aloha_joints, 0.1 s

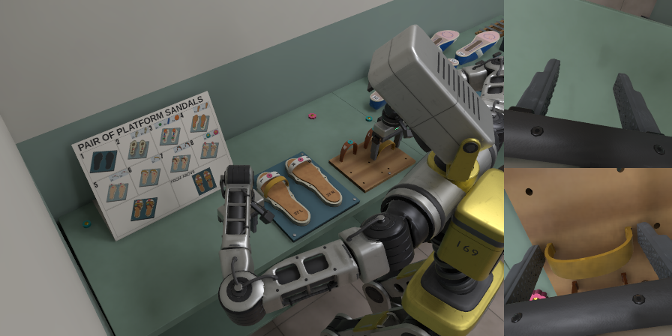R joints 90 78 -109 123 -100 74 -122, 333 -326 31, -1 0 -100, 21 98 0, 96. L joints 65 63 -64 113 81 -98 38, 400 280 100, 0 0 -100, 18 98 0, 56. Torso joints 375. Base. Camera -143 780 1060, 51 -51 -70, -72 -69 -3
[1.140, 1.091, -1.120, 1.980, 1.415, -1.706, 0.657, 0.51, 1.573, 1.370, -1.907, 2.143, -1.751, 1.295, -2.136, 0.87, 0.375, 0.000, 0.000, 0.000]

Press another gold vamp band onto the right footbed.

[1.140, 1.092, -1.120, 1.980, 1.415, -1.706, 0.657, 0.51, 1.570, 1.370, -1.908, 2.143, -1.755, 1.290, -2.135, 0.87, 0.375, 0.000, 0.000, 0.000]
